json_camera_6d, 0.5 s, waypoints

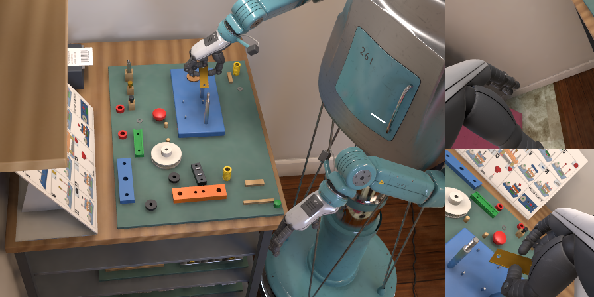R -52 -195 1706, -9 65 76, -98 7 -18, 10, tips 17 29 107, 18 64 108, 7 44 64. L 161 195 1413, -8 65 76, 83 -37 41, 96, tips 15 12 123, 21 -106 124, 4 -106 125. Base. Camera 2105, 8 -65 -76
{"right": {"position": [-0.052, -0.195, 1.706], "rotation": [0.168, 0.758, -0.630, -0.982, 0.071, -0.177], "gripper": 0.010, "thumb": [0.017, 0.029, 0.107], "index": [0.018, 0.064, 0.108], "middle": [0.007, 0.044, 0.064]}, "left": {"position": [0.161, 0.195, 1.413], "rotation": [-0.548, -0.663, 0.510, 0.833, -0.375, 0.408], "gripper": 0.096, "thumb": [0.015, 0.012, 0.123], "index": [0.021, -0.106, 0.124], "middle": [0.004, -0.106, 0.125]}, "base": [0.000, 0.000, 0.000]}

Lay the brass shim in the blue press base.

{"right": {"position": [-0.055, -0.127, 1.777], "rotation": [0.141, 0.762, -0.632, -0.986, 0.053, -0.157], "gripper": 0.006, "thumb": [0.017, 0.031, 0.105], "index": [0.019, 0.060, 0.106], "middle": [0.007, 0.044, 0.064]}, "left": {"position": [0.161, 0.195, 1.413], "rotation": [-0.548, -0.664, 0.509, 0.833, -0.374, 0.408], "gripper": 0.096, "thumb": [0.015, 0.012, 0.123], "index": [0.021, -0.106, 0.124], "middle": [0.004, -0.106, 0.125]}, "base": [0.000, 0.000, 0.000]}
